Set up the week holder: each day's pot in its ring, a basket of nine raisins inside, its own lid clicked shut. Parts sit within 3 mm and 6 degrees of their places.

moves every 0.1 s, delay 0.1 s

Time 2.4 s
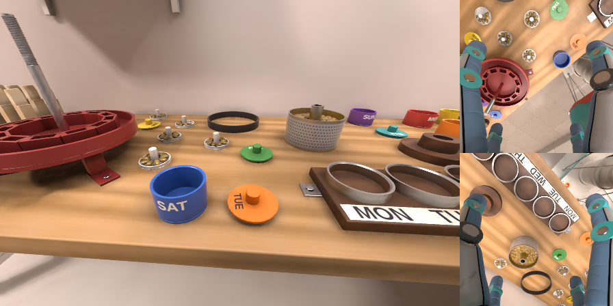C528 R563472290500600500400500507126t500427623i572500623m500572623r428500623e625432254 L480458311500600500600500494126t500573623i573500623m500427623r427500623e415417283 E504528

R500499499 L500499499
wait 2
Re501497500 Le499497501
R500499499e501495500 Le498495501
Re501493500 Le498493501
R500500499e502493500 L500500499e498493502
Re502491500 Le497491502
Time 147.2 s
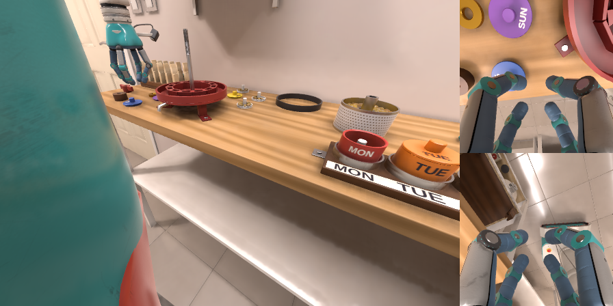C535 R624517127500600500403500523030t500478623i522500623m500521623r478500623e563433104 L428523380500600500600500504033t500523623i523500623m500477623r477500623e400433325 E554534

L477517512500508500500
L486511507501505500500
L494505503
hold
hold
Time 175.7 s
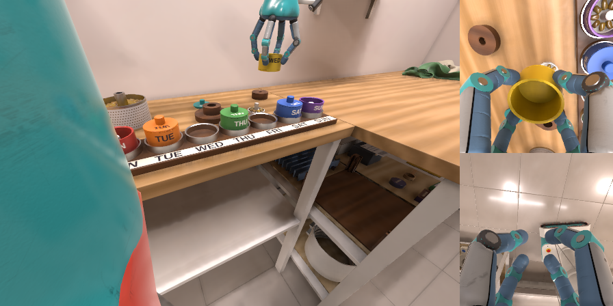C535 R624517126500600500403500523030t500478623i522500623m500521623r478500623e563433104 L525508371496599513587510451052t500532623i533500623m500467623r467500623e455450355 E554534

B434502492
B433502493
B434502494
B437502494
B442502495
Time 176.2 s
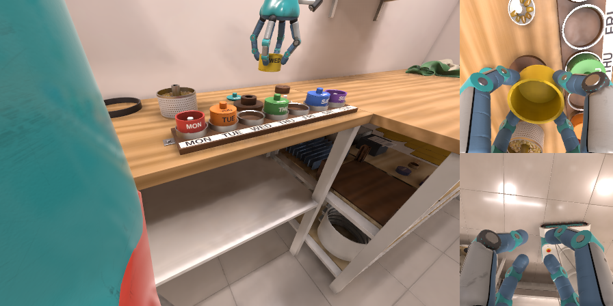C535 R624517126500600500403500523030t500478623i522500623m500521623r478500623e563433104 L525508371496599513587510451052t500532623i533500623m500467623r467500623e456450355 E554534

B449502497
B457502498
B468502499
B480502500
R501499501500500500500 B491502501
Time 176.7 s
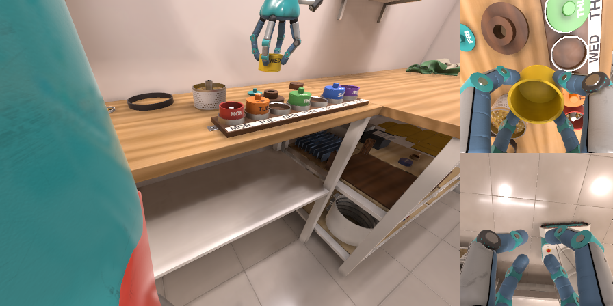C534 R624517126500600500403500523030t500478623i522500623m500521623r478500623e563433104 L525508371497599514587510451052t500532623i533500623m500467623r467500623e456450356 E554534

hold
hold
hold
Lm499520493
R500499500 Lm499520493
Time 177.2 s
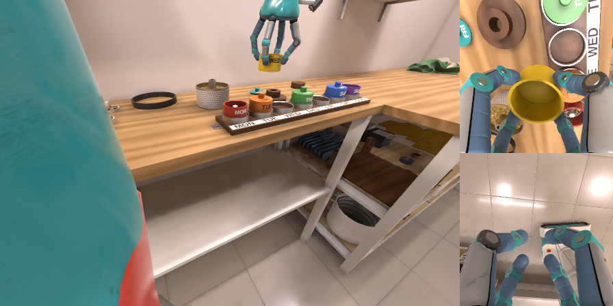C535 R624517126500600500403500523030t500478623i522500623m500521623r478500623e562432104 L525508371496599513587510451052t500532623i533500623m500467623r467500623e456450355 E554534

Lm499520493
Lm499520493
Lm499520493
Lm499520493
L500499499m499520493 B500500500
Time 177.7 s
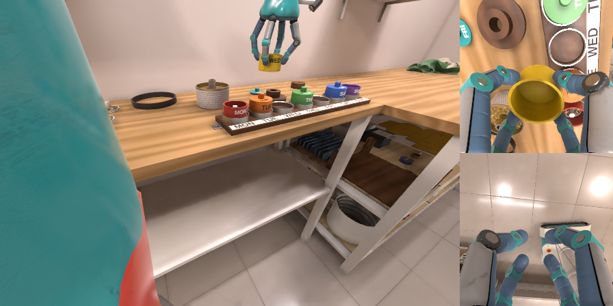C535 R624517126500600500403500523030t500478623i522500623m500521623r478500623e563433104 L525508371496599513587510451052t500532623i533500623m500467623r467500623e456450355 E554534

L503503496500498500500m499520493
L508508492500495500500m499520493
L516514488500491500500m498520493
L522519486500487500500m498520493
L519524486500487500500m498520493
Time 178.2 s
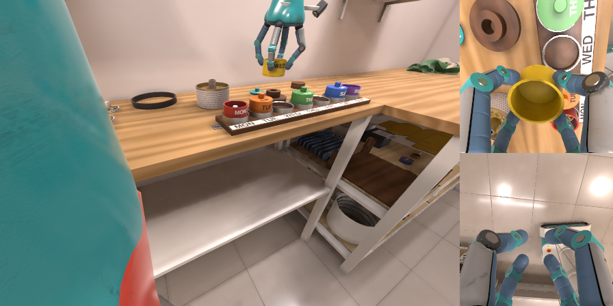C535 R624517126500600500403500523030t500478623i522500623m500521623r478500623e563433104 L529511368495599513590510457052t500532623i533500623m500467623r467500623e460452356 E554534

L512526487500489500500m498520493
L505521492500492499500m498520493
L501514497500495500500m498520493
L499506499m498520493
Lm498520493
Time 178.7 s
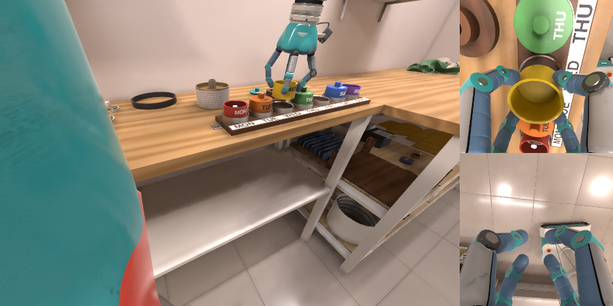C535 R624517126500600500403500523030t500478623i522500623m500521623r478500623e563433104 L535523363493599512596510474052t500532623i533500623m500467623r467500623e468458355 E554534

Lm498520493
Lm498520493
L500499500m498520493
L500504500500500499500m498520493
L500510500m498520493
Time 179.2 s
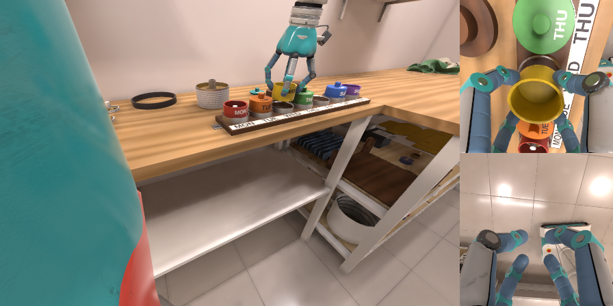C535 R624517126500600500403500523030t500478623i522500623m500521623r478500623e563433104 L535524363493599512596510474052t500532623i533500623m500467623r467500623e468458355 E554534

L500512500m498520493
L500511500m498520493
L500510500m498520493r521501493
L499510499i480501493m498520493r521501493
L499506499i480501493m498520493r521501493
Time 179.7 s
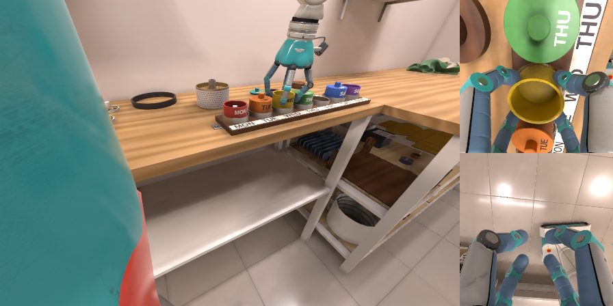C535 R624517126500600500403500523030t500478623i522500623m500521623r478500623e563433104 L535530363493599512596509474052t500532623i533500623m500467623r467500623e468461356 E554534

Li480501493m498520493r521501493
Li480501493m498521493r521501493
Li480501493m498521493r521501493
Lt500489497i485500495m498516495r516500495
L500499500t500496499i495500499m499505499r506500499
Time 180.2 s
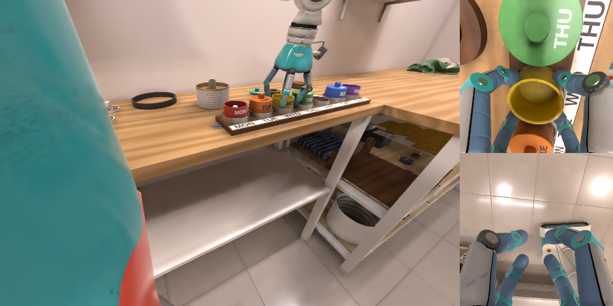C534 R624517126500600500403500523030t500478623i522500623m500521623r478500623e563433104 L535532363494599512596509474052t500532623i533500623m500467623r467500623e468462356 E554534

L500498500501500501500t500501500i501500500m500499500r499500500
Lt500502500i502500500m500498500r498500500
Lt500503500i503500500m500497500r497500500
L499498500t500504500i504500500m500496500r496500500
L499496500t500506500i505500500m500495500r495500500
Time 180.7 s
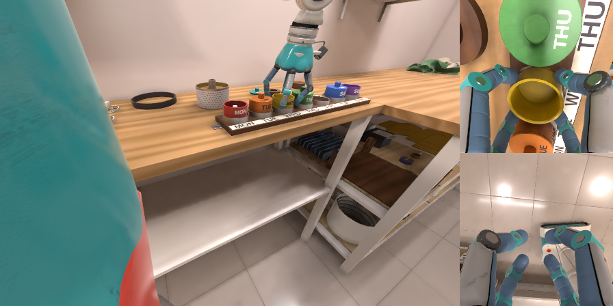C535 R624517126500600500403500523030t500478623i522500623m500521623r478500623e563433104 L535531363493599513596510475058t500535623i536500623m500464623r464500623e469461355 E554534

L499491500
L500485499i503500500
L503479496
L508476493499501500500
L519476484499503499500
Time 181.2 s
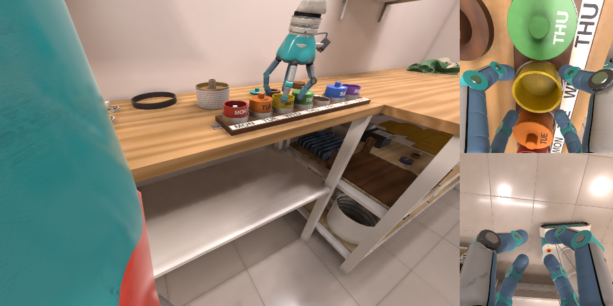C535 R624517126500600500403500523030t500478623i522500623m500521623r478500623e563433104 L536526362493599513596510475068t500541623i540500623m500460623r460500623e469459355 E554534

L528478476498505499500
L534480470497507499500e530494490
L536484468496508498500e531494488
L535488467496508498500
L535490466496508498500
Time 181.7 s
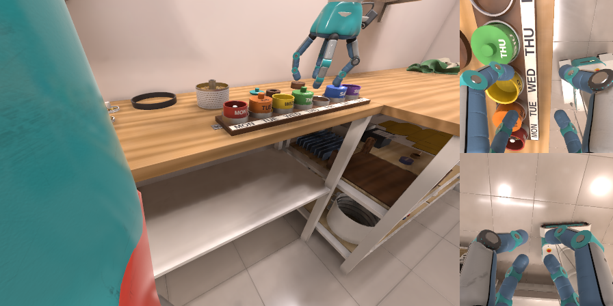C535 R624517126500600500403500523030t500478623i522500623m500521623r478500623e563433104 L551516350496600509593507465068t500541623i540500623m500459623r460500623e481455351 E554534

L536488466497508498500
L535487466497508499500
L531487469497507499500
L526488474497505499500
L519491481498503499500
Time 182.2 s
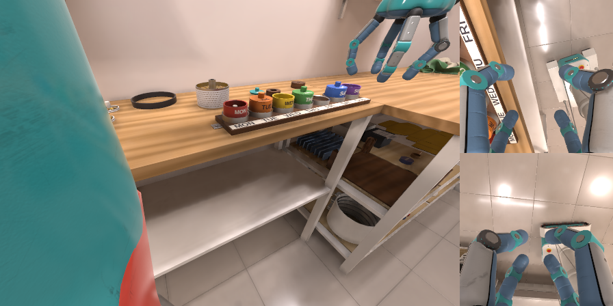C534 R624517126500600500403500523030t500478623i522500623m500521623r478500623e562432104 L569510332499600503587502451068t500541623i540500623m500459623r460500623e498455341 E554534

L512495488499502499500
L505498495
hold
L499499500500500500500
hold
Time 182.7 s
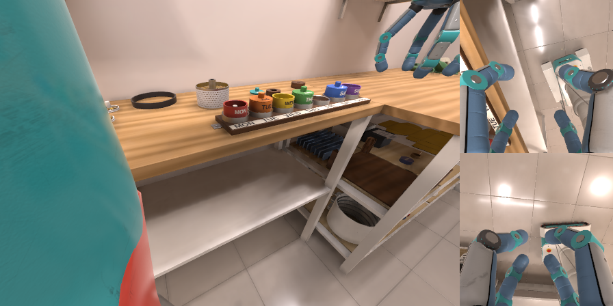C535 R624517126500600500403500523030t500478623i522500623m500521623r478500623e562432104 L575508326500600500586500448068t500541623i540500623m500459623r460500623e504455337 E554534

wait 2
B500500502
B500500509
B499500520
B498500532
R499498500 L498498500 B498501541
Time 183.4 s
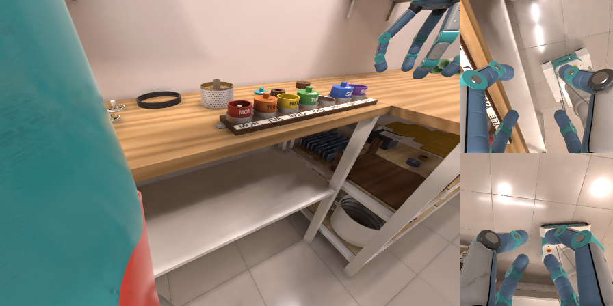C535 R624517126500600500403500523030t500478623i522500623m500521623r478500623e561432103 L575508326500600500586501448068t500541623i540500623m500459623r460500623e505455337 E554534

R500499501 B498502549
B498503558
R501499501 B497504566
L499498500 B497506571
L499499500 B497508577
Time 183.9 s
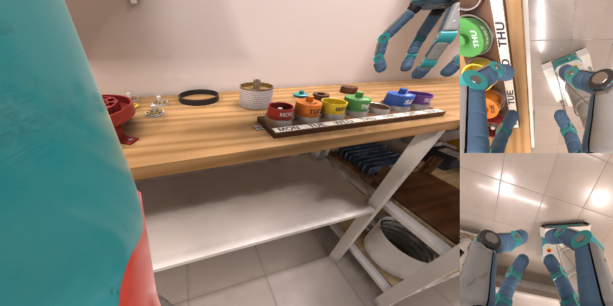C535 R625517127500600500403500523030t500478623i522500623m500521623r478500623e560433103 L575508327500600500586500448068t500541623i540500623m500459623r460500623e507455337 E554534

R500499501 L499499501 B497510582
B497512586
B498514588
R500499501 B499517588
B499518585
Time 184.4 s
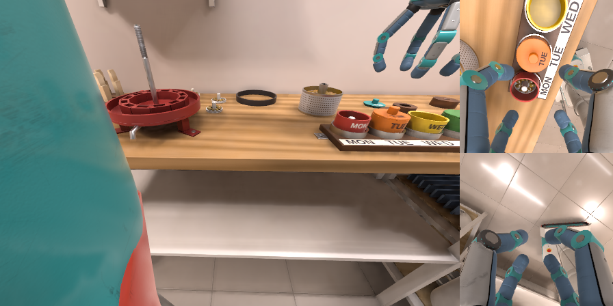C534 R625517127500600501403500523030t500478623i522500623m500521623r478500623e560433102 L575508327500600501586500448068t500541623i540500623m500459623r460500623e507455337 E554534

B499520579
B499523571
L500499500 B499525564
R499499500 B499527556
R499499499 B499529547
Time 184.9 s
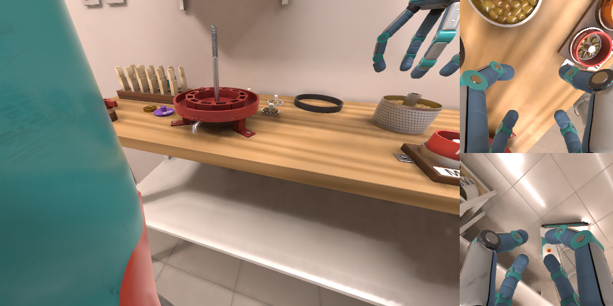C535 R625517127500600500403500523030t500478623i522500623m500521623r478500623e563433104 L575508327500600500586500448068t500541623i540500623m500459623r460500623e504455337 E554534

B499531537
L501499500 B498533527
R499499499 L501499499 B498534518
B498534514
R498498499
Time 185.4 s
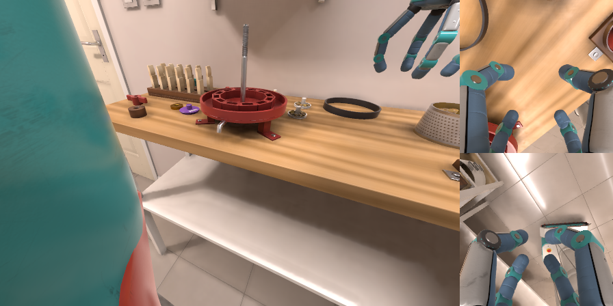C534 R624517127500600500403500523030t500478623i522500623m500521623r478500623e562433104 L575508327500600500586500448068t500541623i540500623m500459623r460500623e505455337 E554534

hold
hold
B500500500
E490500
E465500
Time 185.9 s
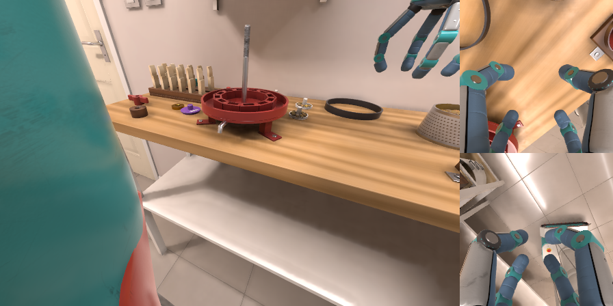C535 R624517127500600500403500523030t500478623i522500623m500521623r478500623e563433104 L575508327500600500586500448068t500541623i540500623m500459623r460500623e503455337 E554534

R500499501 L498498499 E433500
L497497499 E408500
R499499499 E401500
E416500
E446500
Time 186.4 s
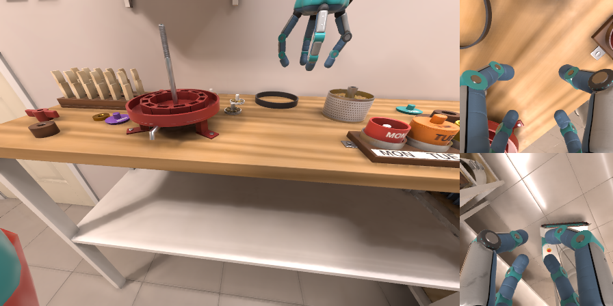C535 R653517181500600501401500485030t500478623i522500623m500521623r478500623e604433137 L532508348500600500599500484068t500541623i540500623m500459623r460500623e462455331 E532534

R499498498 L500499498
hold
R500499499
hold
hold
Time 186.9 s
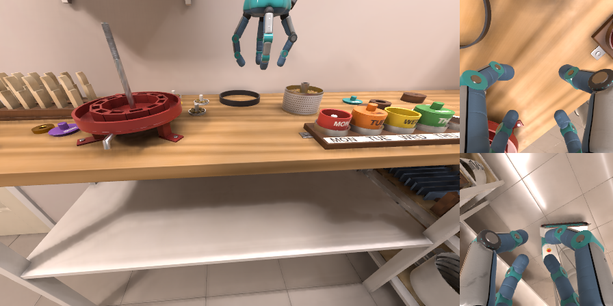C535 R658517202500600501404500471030t500478623i522500623m500521623r478500623e616432152 L516508351500600500600500498068t500541623i540500623m500459623r460500623e449455325 E524534

L500498499
L501500500t500495500i495500500m500505500r505500500
L503507503500503500500t500488500i488500500m500512500r512500500
L504516507500505499500i488500500m500512500r512500500
L502528515500507499500t500489500i488500500m500512500r512500500
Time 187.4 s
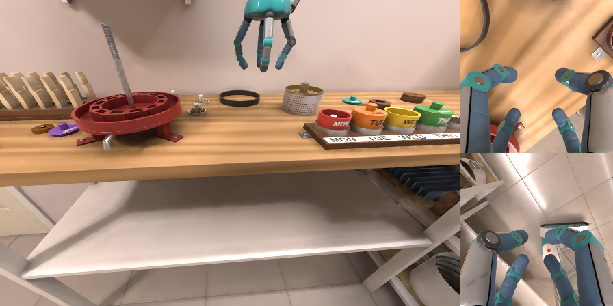C535 R658517202500600501404500471030t500478623i522500623m500521623r478500623e616432152 L517510352500600500600500495054t500533623i534500623m500466623r466500623e450456325 E524534

L496536522500509500500t500498500i497500499m500503499r504500499
L485536529500509500500t500493498i490500497m500510497r510500497
L475530534500508500500t500499500i499500500m500501500r502500500
L469522539500510500500t500495499i492500498m500508498r508500498
L468514541501514500500t500499501i500500501m500500501r500500501
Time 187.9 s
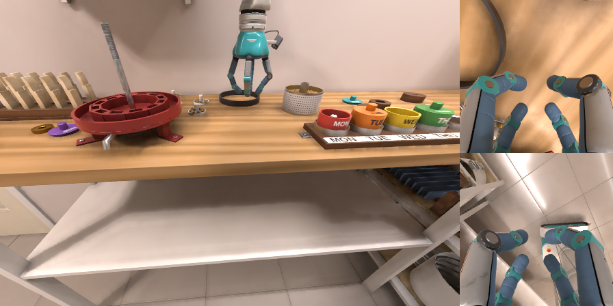C535 R658517202500600501404500471030t500478623i522500623m500521623r478500623e616432152 L510528367500600499598500480036t500525622i524500622m500476622r477500622e451466325 E524534

L468507541501517500500t500498499i497500499m500504499r504500499
L465502539501517500500t500500501i502500502m500499502r498500502
L458499531500513500500t500497499i496500499m500504499r504500499
L452497523500509500500t500500501i501500501m500498501r498500501
L447496519501506500500
